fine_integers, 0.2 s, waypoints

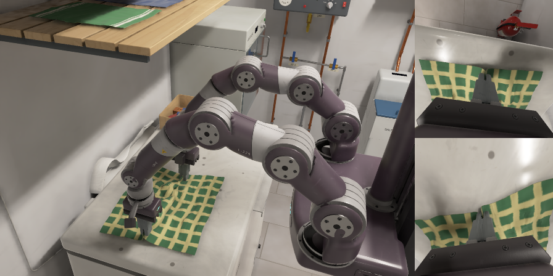R 539 -130 14, 0 6 -100, -100 5 1, 3. L 538 166 43, 0 -7 -100, 100 -2 1, 3. Base. Camera 162 770 812, 26 -80 -54, -95 -32 2
53905,-13018,1429,-21333,22528,676,296,53771,16611,4287,22077,21610,-681,255,0,0,0

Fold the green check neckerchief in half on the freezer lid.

53803,-13058,1728,-21439,22444,688,0,53884,16633,4579,22080,21608,-676,189,0,-17,-1
